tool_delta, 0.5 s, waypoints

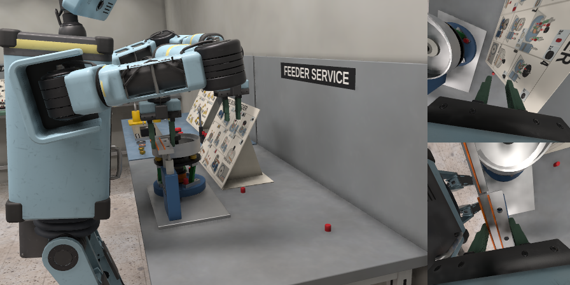R -161 268 1095, -1 100 0, 97 1 24, 43. L 48 249 1335, 0 100 0, 92 1 39, 31. Base. Camera 494, -2 24 97, 100 6 0

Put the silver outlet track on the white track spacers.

R500500505500500500490 L500500500
